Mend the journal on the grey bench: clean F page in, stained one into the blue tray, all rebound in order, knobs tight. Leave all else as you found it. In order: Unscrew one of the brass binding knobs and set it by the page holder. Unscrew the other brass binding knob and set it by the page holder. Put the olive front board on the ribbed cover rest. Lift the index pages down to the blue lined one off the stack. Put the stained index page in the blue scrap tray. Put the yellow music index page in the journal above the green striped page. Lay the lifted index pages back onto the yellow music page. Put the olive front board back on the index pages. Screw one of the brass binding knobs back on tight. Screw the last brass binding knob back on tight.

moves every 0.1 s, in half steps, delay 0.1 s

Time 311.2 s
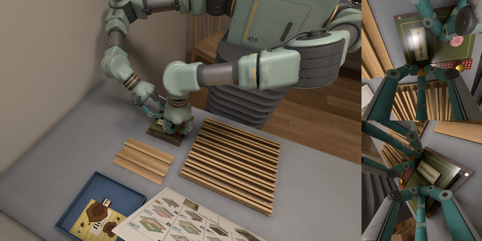C554 R484634354568567469439575527000t500490646i507501645m494501645e444575440 L497633335499600501504500600014t500514646i512491646m487492646e563550322

L504500498498538501500m537520467
L504500498498528501500i466524467m537520468
hold
hold
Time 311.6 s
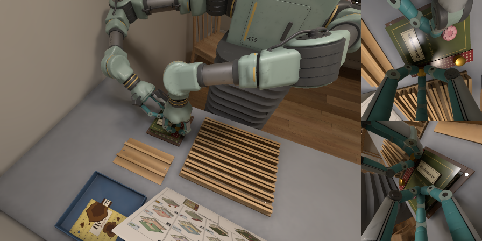C554 R484634354568567469439575527000t500490646i507501645m494501645e444575440 L497633335499600500525500597013t500514645i511491646m486492645e563549322

hold
L504500498499512498500
L504500498499524498500i467525467m538518468
L504500498500534500500
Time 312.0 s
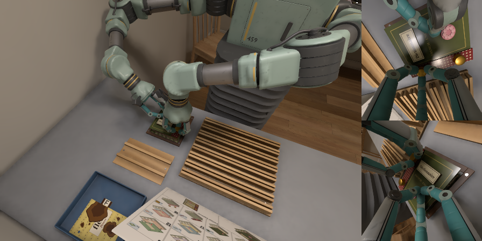C554 R484634354568567469439575527000t500490646i507501645m494501645e444575440 L497633335500600500529500596013t500514645i511490645m486493645e563549322

L504500498500534500500
L504500498500524500500
hold
hold
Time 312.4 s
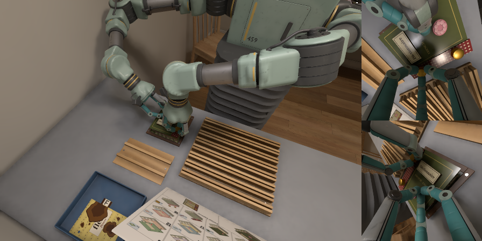C554 R484634354568567469439575527000t500490646i507501645m494501645e444575440 L497633335500600500545500589013t500514645i511491645m486492645e563549322

hold
L504500498498514501500
L504500498498524501500
L504500498500522500500t499469478i468526468m539517468
L504500498500512500500
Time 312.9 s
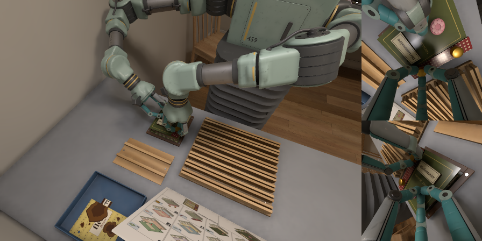C554 R484634354568567469439575527000t500490646i507501645m494501645e444575440 L497633335500600500550500587013t500514645i510490645m486493645e563549322

Lt499469478i469528468m539515468
hold
hold
L504500498500514500500t499469478i469529468m540515467
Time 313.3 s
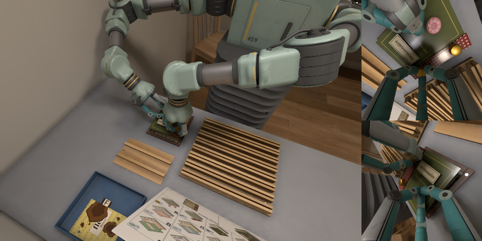C554 R484634354568567469439575527000t500490646i507501645m494501645e444575440 L497633335500600500554500584014t500514645i510489645m486493645e563549322

L504500498500524500500
L504500498500522500500
L502500499
L502500499498506501500t499469477i470531467m541512467
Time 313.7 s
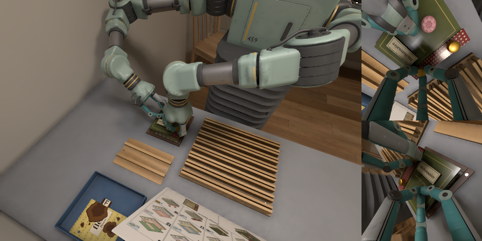C554 R484634354568567469439575527000t500490646i507501645m494501645e444575440 L497633335500600500562500578013t500514645i510489645m486495645e563549322

hold
hold
L502500499500514500500t499469478i471532468m541511468
L501500497500522500500t499469478m542510467
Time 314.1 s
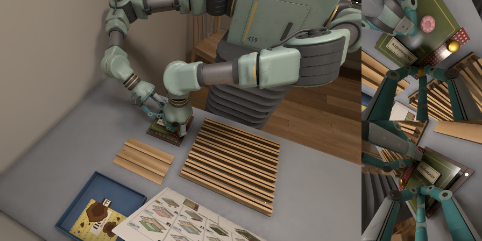C554 R484634354568567469439574527000t500490646i507501645m494501645e444575440 L497633335499600500563501578013t500513645i510489645m486495645e563549322

L501500497500522500500t499469478i471533467
Lt499469478i472534467m542509467
Lt499469478
L504500498t499468477
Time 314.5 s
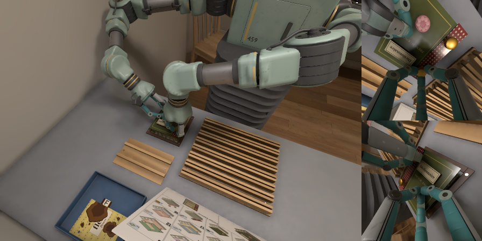C554 R484634354568567469439575527000t500490646i507501645m494501645e444575440 L497633335499600500570500571013t500514645i510489645m487491645e563549322

Lt499469478i470529468
Lt500473481i468503476m533525468
Lt500477484i468498479m525525473
Lt500491496i476495487m516524481
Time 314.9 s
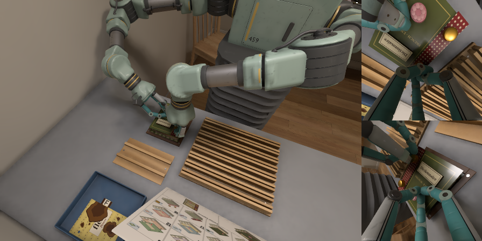C554 R484634353568567469439574527000t500490646i506502645m493502645e444574440 L499633333499600500570501571009t500493633i502516633m508489635e564549321

Lm512524484
Lt500494497i479498486m511523485
Lt500502501i484495490m504521492
Lt500519510i498486501m488512505
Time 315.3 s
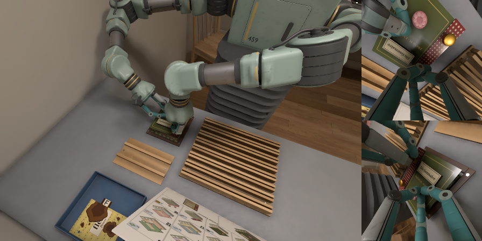C554 R484634354568567469439574527000t500490646i507501645m494502645e444575440 L498632335500600500571500570015t500489633i504516639m513485634e563549322

Lt500527512i512478507m474504511
Lt500526512i514476508m472502512
Lt500523511i510478507
Lt500519508i507482504m480499507
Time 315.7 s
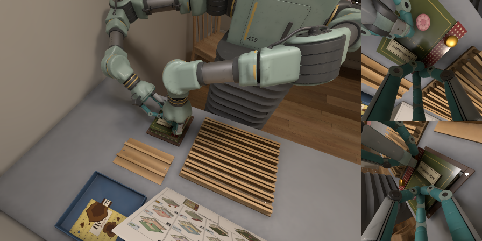C554 R484634354568567469439575527000t500490646i507501645m494501645e444575440 L496631335499600500571501570006t500504639i516500645m494488643e562548322

Lt500558511i497494499m496504500
Lt500561511i490502496m506507496
Lt500523510i499499500m499502500
Lt500505505i502499501m497499501
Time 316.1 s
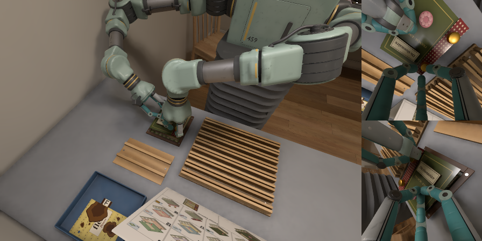C554 R484634354568567469439575527000t500490646i507501645m494501645e444575440 L497631334499600500571501571028t500535649i514492644m487492645e563547322

L502496504t500481498i505498502
L499484503t500483496i509497502m491495502
L495476503t500485494i509498501m491495501
L496470502t500488495i506498501m494497501
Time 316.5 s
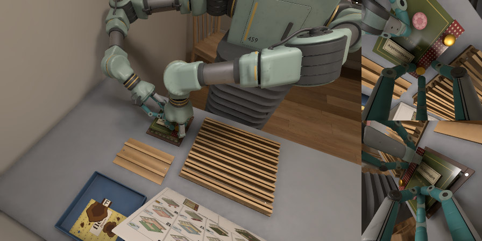C554 R484634354568567469439574527000t500490646i507501645m494502645e444575440 L498632335500600500571500570033t500532649i519488646m482490646e563549322

Lt500494497i501499500m498499500
L503486501t500502501
Lt500504502
Lt500504502
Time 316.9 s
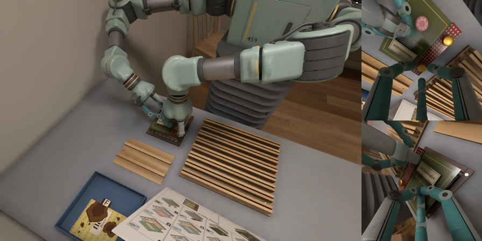C554 R484634354568567469439575527000t500490646i507501645m494501645e444575440 L497629335499600500571500570035t500523645i523487647m477487647e563546322

hold
R504500503 L503492501t500505500i502499500m497498500
R504494503 L504468500t500513500i510494500m490494500
R503484501 L508440502t500515500i513493500m488493500
R503470501t500504498 L520422503m490494500
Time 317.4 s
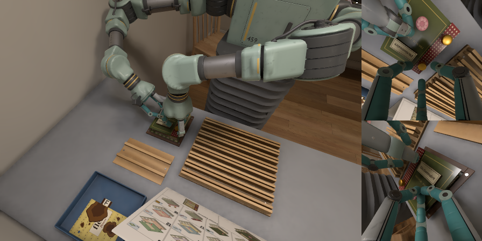C554 R484634354568567469439574527000t500490646i507502645m494502645e444574440 L497626335499600500571500570048t500533647i527484647m472484647e563545322

R503458501 L534422509
R504446503 L551430511
R502440504t500493501i510507502m490508502 L561436513
R490434515t500484501i517511502m483512502 L566440513
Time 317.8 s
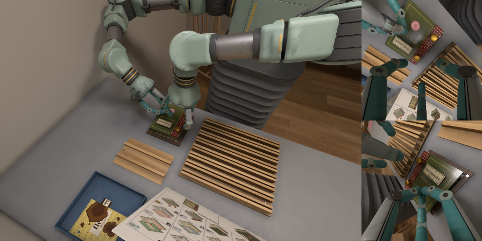C554 R484627354568567469439574527000t500491646i507504645m493504646e444572441 L503613336499600500571501570066t500541647i536480647m465480647e568535320

R474434528t500478501i522514501m477515501 L567442514
R462432539i516510500m483510500 L567444514
R459434542i509505500m491505500 L565448515
R459434542i503501500m497500500 L546464509
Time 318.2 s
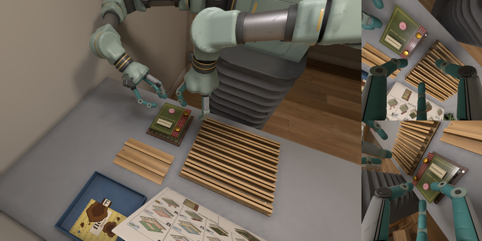C554 R479615359568567469439574527046t500470647i527516647m473518647e444568446 L514603338499600500571501570066t500541647i536479647m465479647e578526317

R462438539m500499500 L525480505
R475454525i499499500m501498500
R489478513t500501500
hold
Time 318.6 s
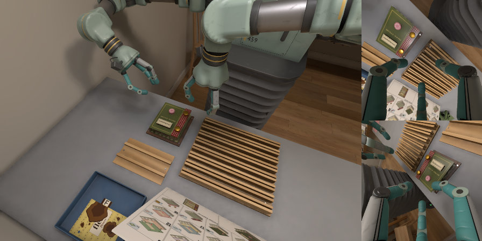C554 R472606365568567469439574527048t500469647i528516647m472517647e445564452 L518600339499600500571501570066t500541647i536479647m465479647e583522315

Rm501499500
hold
Ri499499500
Rm501499500
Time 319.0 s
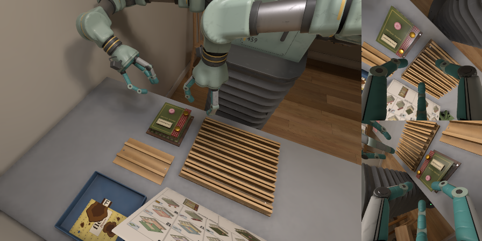C554 R472606365568567469439574527046t500470647i527516647m473516647e445564452 L518600339499600500571500570066t500541647i536479647m465479647e583522315

hold
hold
hold
R503496501
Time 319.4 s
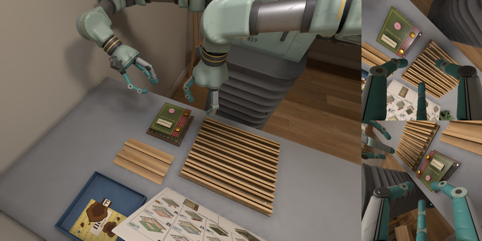C554 R472606365568567469439574527045t500470647i526515647m474516647e445564452 L518600339499600500571500570066t500541647i536479647m465479647e582522315

done
